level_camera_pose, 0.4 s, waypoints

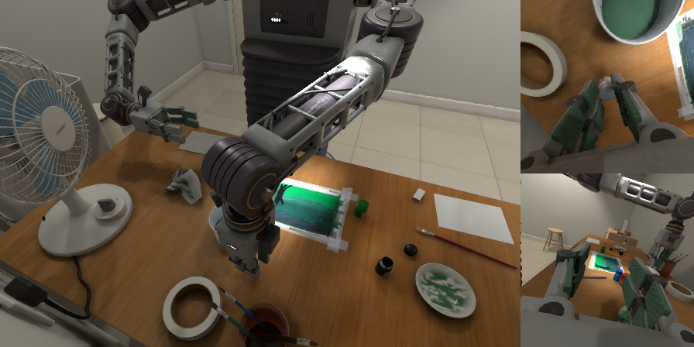R -212 393 564, 92 0 -40, -40 1 -92, 58. L -29 452 218, 0 100 2, 51 -2 86, 23. Camera 525, -2 72 70, 100 3 0
R447598391592500460460501408058 L493613304500600502551498586023

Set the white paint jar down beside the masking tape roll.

L492619305500600501551499586000
